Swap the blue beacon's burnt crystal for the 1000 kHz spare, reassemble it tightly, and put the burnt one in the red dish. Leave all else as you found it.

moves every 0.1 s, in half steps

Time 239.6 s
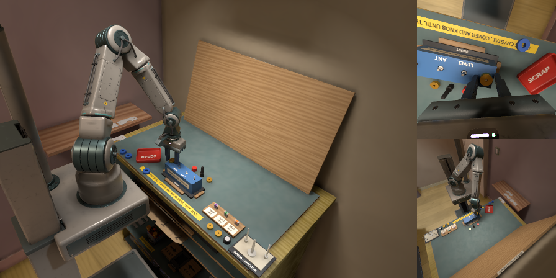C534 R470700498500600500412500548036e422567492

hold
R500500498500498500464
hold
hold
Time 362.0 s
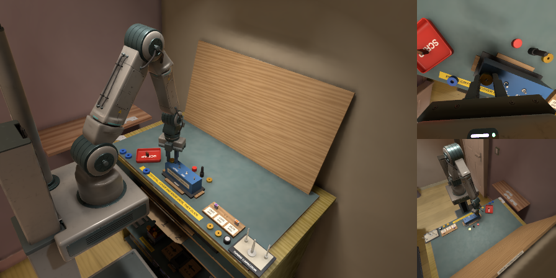C534 R470700498500600500591500459026e453560468

R500500500500618500500
R500500500500620500500
R500500500500620500500
R500500500500620500500
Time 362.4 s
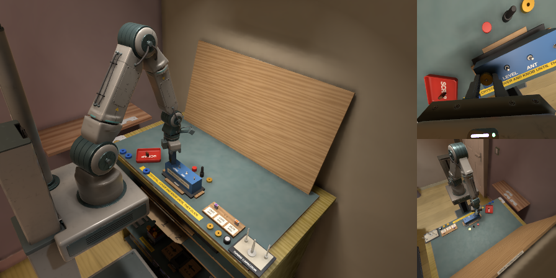C534 R470700498500600500529500404026e447560473

R500500500500618502500
R500500500500618502500
R500500500502620501500
R500500500502620500500
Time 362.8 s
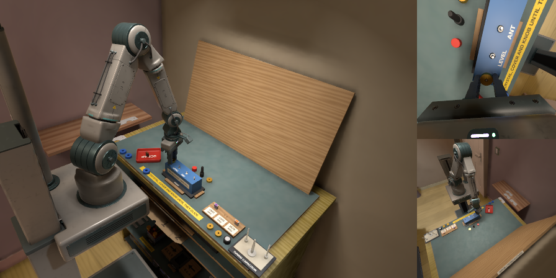C534 R470700498500600500447500415026e441560478

R498500500500618500500
R498500500500618500500
R498500500500620500500
R498502500500620502500
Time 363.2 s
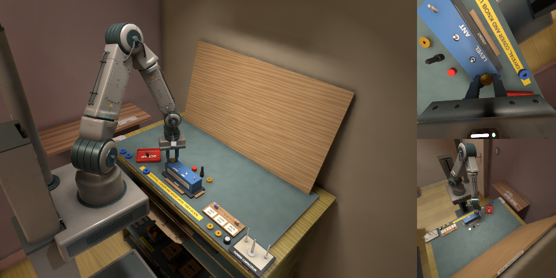C534 R470700498500600500401500484026e434562483

R498502500500618502500
R498502500500610502500
R498502500500572502500
hold
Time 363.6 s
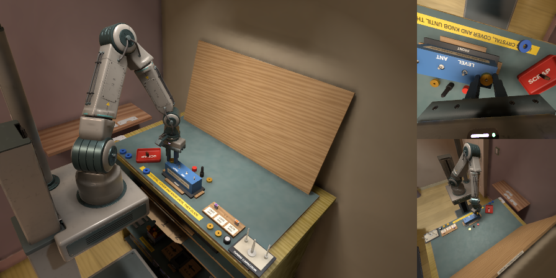C534 R470700498501600500411501546026e427564488

R498502500500504502500
hold
hold
R500500500500500500500
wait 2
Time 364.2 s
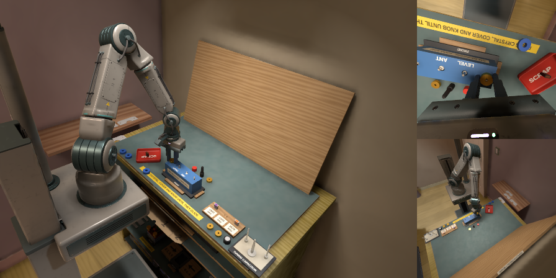C534 R470700498501600500412501547026e427564488

hold
R500500500500498500510
hold
hold
hold
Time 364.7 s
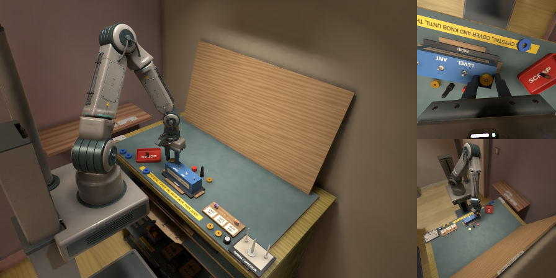C534 R470700498501600500412501547036e427564488

R500500500500496500500
R500500500500460500500
R498500500500416500500
R500500498500388500500
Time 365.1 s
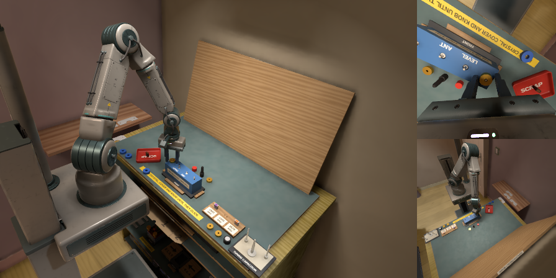C534 R470700498500600500400500510036e430563486

R500500498500382500500
R500500500500380500500
R500500502500380498500
R500500500500380498500
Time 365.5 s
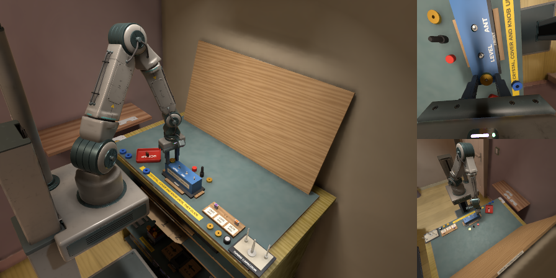C534 R470700498501600500427500432036e437561481

R500500498500380500500
R500498500500382500500
R502498500500382500500
R500500500500380500500
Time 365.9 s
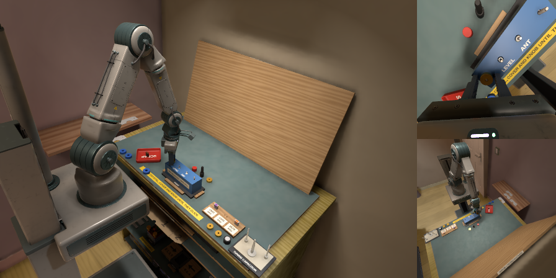C534 R470700498500600500503500400036e443560476

R500500500500380498500
R500500500500382498500
R500500500500382500500
R500500500498382500500
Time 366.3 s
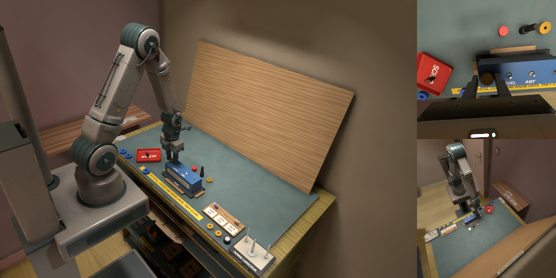C534 R470700498500600500577500437036e449560471

R502500500498380499500
R500500500500380498500
R500500500500382500500
R500500498500382500500
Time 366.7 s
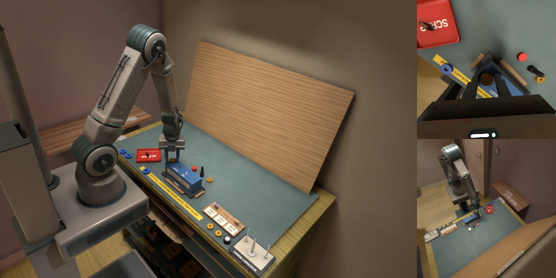C534 R470700498500600500599500516036e455560467

R500500500498380500500
R500500498498380500500
R502500500500382500500
R500500498500382500500
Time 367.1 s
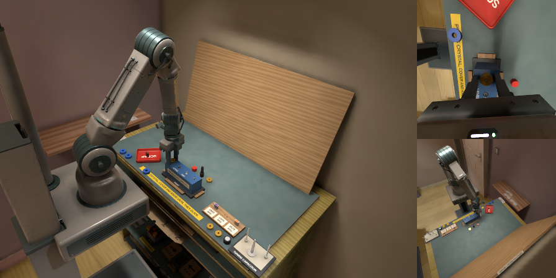C534 R470700498500600500553500585036e461561462

R498500500500382500500
R500500500500380500500
R502500500500380500500
R500502500498380500500
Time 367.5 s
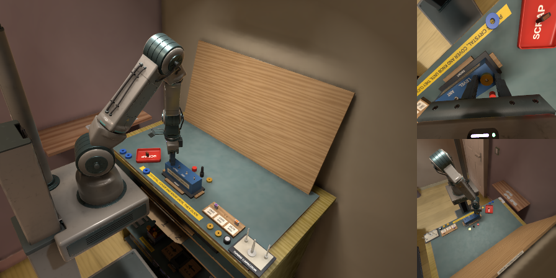C534 R470700498500600500470500596036e469564456

R500500500500382500500
R500500500500382500500
R500500498500384500500
R500502500500418500500
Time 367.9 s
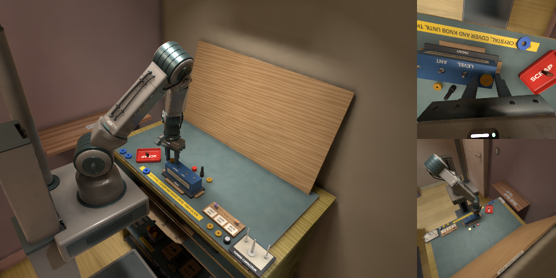C534 R470700498500600500410500544036e476568450

R500500502500464500500
hold
hold
R500500500500500500464
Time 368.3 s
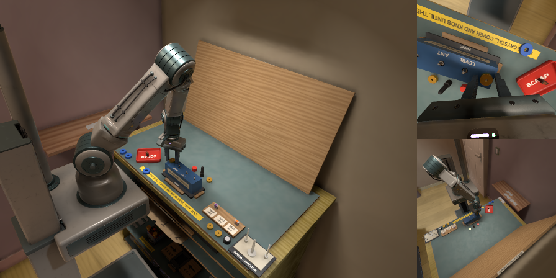C534 R470700499500600500407500537036e478568449

hold
hold
hold
R500500498500504500500
R500500498500540500500
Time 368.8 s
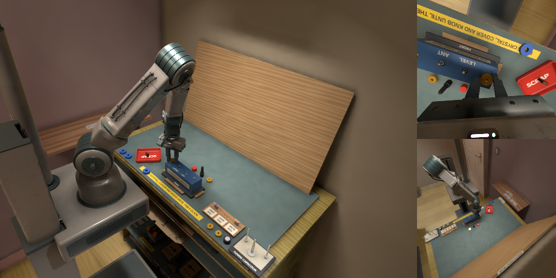C534 R470700499500600500407500537026e478568449

R500500498500584500500
R500500498500612500500
R500500498502620500500
R500500500502620500500
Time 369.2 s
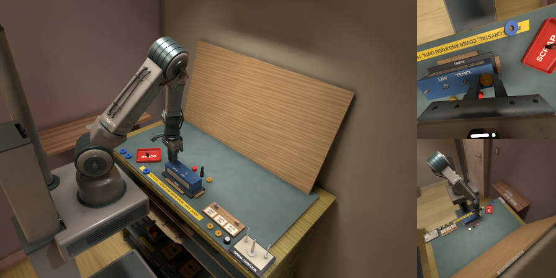C534 R470700498500600500452500588026e472565454

R500500500502620500500
R498500500502620500500
R498500500502620500500
R498500500502620500500
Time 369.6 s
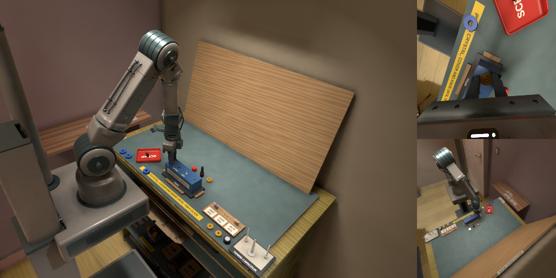C534 R470700498500600499534501594026e464562460

R498500500502620500500
R500498500502618500500
R500498502502618500500
R500498502502620500500
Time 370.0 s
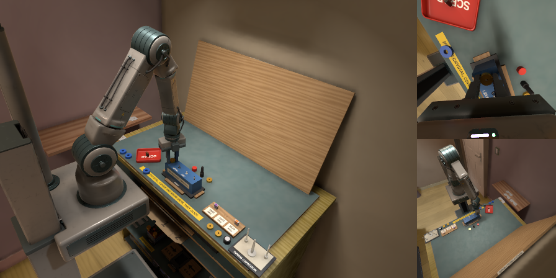C534 R470700498500600499593501537026e458561465

R500498502502620500500
R500498502502620500500
R500498502502618500500
R500498502501618498500
